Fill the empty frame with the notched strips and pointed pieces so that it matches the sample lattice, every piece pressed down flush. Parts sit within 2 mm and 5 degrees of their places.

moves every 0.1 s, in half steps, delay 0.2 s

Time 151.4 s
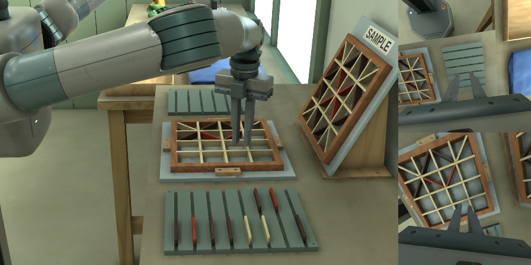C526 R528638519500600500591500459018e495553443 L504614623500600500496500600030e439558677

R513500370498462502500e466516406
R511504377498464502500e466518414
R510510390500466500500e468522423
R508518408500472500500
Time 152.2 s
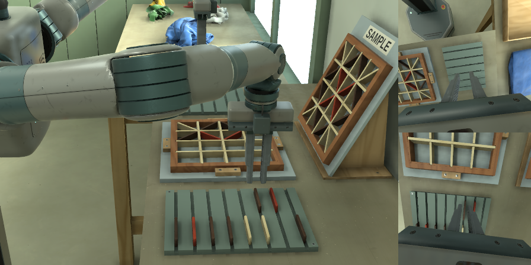C526 R533642479500600501600500501018e483560410 L504614623500600500496500600030e439558677

R499508494
hold
R498500500
hold
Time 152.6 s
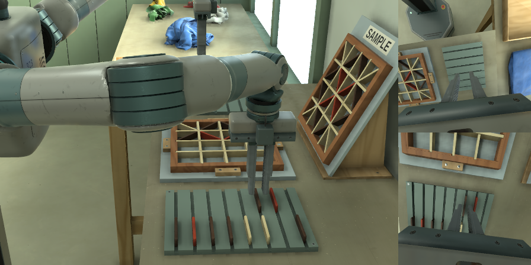C526 R533644476500600500600500504018e483561409 L504614623500600500496500600030e439558677

hold
R496512499
R496522499
R498528500
R498524498
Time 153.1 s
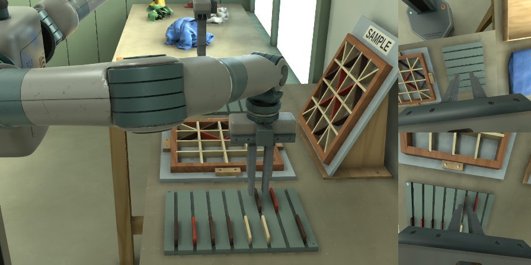C526 R533645476500600500600500504018e483561409 L504614623500600500496500600030e439558677

R498516498
R498506500
R498500500
R498498500502500500482
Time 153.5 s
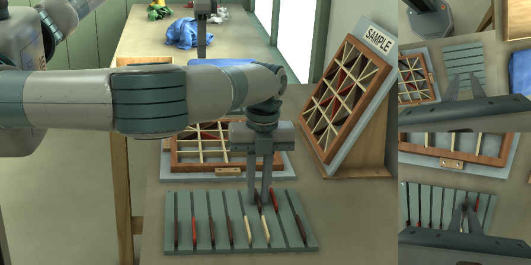C526 R533650476500600500600500504018e484564409 L505614623500600500496500600030e439558677

hold
hold
hold
R498496498
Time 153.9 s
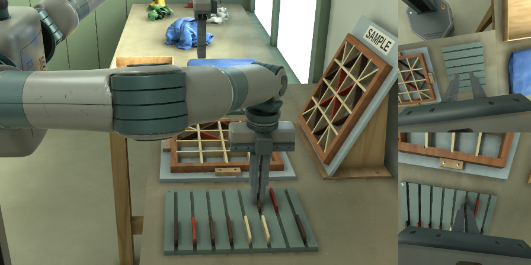C526 R533649476500600500600500504005e484564409 L504614623500600500496500600030e439558677

R498480500
R498460502
R499450514500496500500
R501450533500490500500
R503462560498482500500e525476553
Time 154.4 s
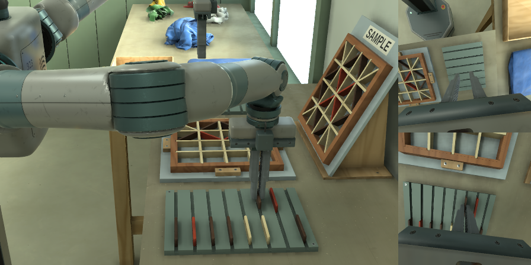C526 R533646476500600501600500504005e483563409 L505614623500600500496500600030e439558677

R506472583498474500500e535480571
R509480605500468500500e542488587
R510488619500464500500e546498598
R511494625502460498500e546502607
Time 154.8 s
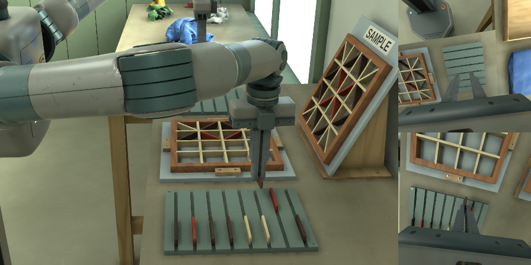C526 R534639487500600500599500516005e486559416 L504614623500600500496500600030e439558677

R510496627500460498500e543508610
R508498629502460498500e539512611
R508498629502460500500e535514619
R510498627502460500500
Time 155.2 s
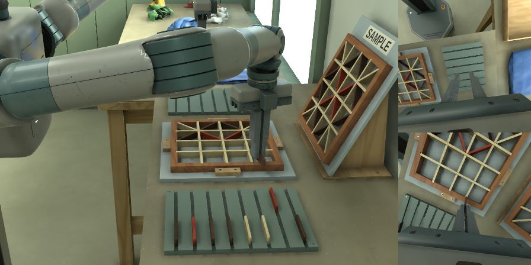C526 R536638509500600500592500538005e494558433 L505614623500600500496500600030e439558677

R510498627500460498500
R510502619500462498500
R508506608500466498500
R506510590502472498500
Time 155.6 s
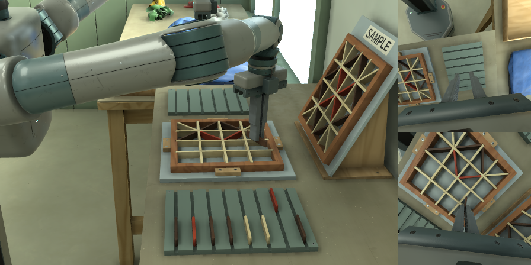C526 R539639534499600500579501561005e500561459 L505614623500600500496500600030e439558677

R503512570502478498500
R502512546502484498500
R500512529500490498500
R499508514
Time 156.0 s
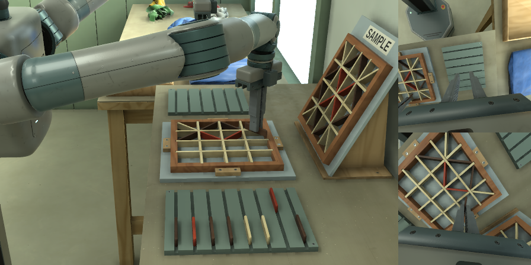C526 R540640547500600500570500572005e500564470 L505614623500600500496500600030e439558677

R499504504
hold
R498500498
hold
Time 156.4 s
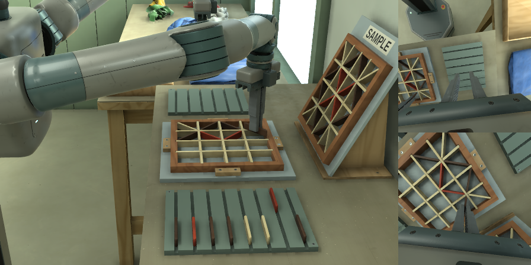C526 R540642550500600500567500574005e500566474 L504614623500600500496500600030e439558677

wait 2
R498500498
R498504498
R498512498
R498516498
R497512497
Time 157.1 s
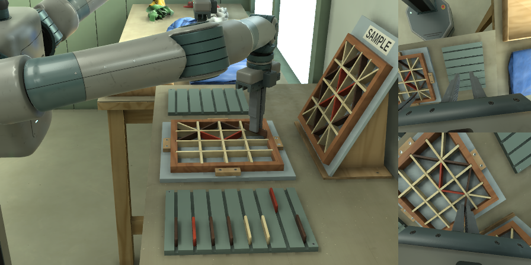C526 R540643550500600500568500574005e501566474 L504614623500600500496500600030e439558677

hold
hold
R498514498
R498520498
